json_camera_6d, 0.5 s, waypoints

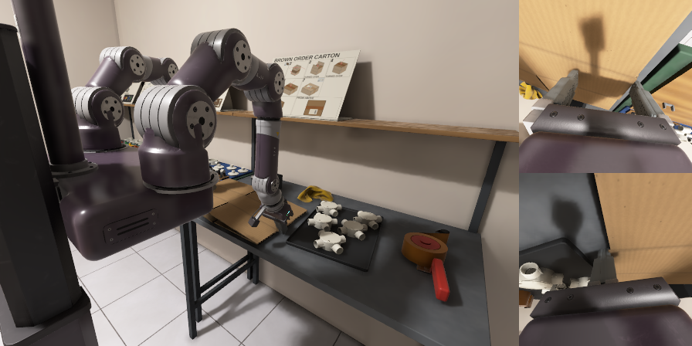R 82 194 845, 29 74 60, -76 -20 61, 0. L -243 59 1093, 37 77 52, -77 -6 63, 94. Base. Camera 456, 2 -95 -30
{"right": {"position": [0.082, 0.194, 0.845], "rotation": [-0.580, 0.636, -0.509, -0.762, -0.203, 0.615], "gripper": 0.000}, "left": {"position": [-0.243, 0.059, 1.093], "rotation": [-0.518, 0.640, -0.567, -0.771, -0.061, 0.634], "gripper": 0.094}, "base": [0.000, 0.000, 0.000]}

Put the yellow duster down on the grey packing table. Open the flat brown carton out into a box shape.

{"right": {"position": [0.081, 0.194, 0.848], "rotation": [-0.579, 0.638, -0.507, -0.765, -0.211, 0.608], "gripper": 0.000}, "left": {"position": [-0.217, -0.012, 1.047], "rotation": [-0.490, 0.688, -0.535, -0.764, -0.044, 0.644], "gripper": 0.094}, "base": [0.000, 0.000, 0.000]}
